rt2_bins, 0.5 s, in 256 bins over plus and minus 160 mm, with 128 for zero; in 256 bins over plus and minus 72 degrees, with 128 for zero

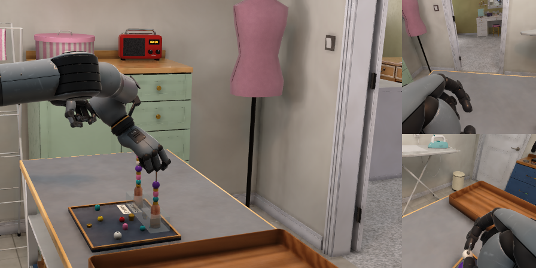R 624 -94 175, 38 21 -90, 34 -94 -7, 2, tips 17 32 107, 25 56 109, 6 44 69, -13 41 61. L 530 293 213, 26 -42 -87, -86 -51 -1, 10, tips 17 -28 107, 26 -64 109, 6 -44 75, -13 -40 66. Base. Camera 78 -1494 640, 42 88 -23, 90 -43 4

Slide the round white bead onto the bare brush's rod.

0 128 128 105 128 128 128 254 128 126 129 128 129 129 128 128 128 128 128 128 128 128 128 128 128 128 229 128 128 128 128 128 128 128 128 128 128 128 128 128 128 128
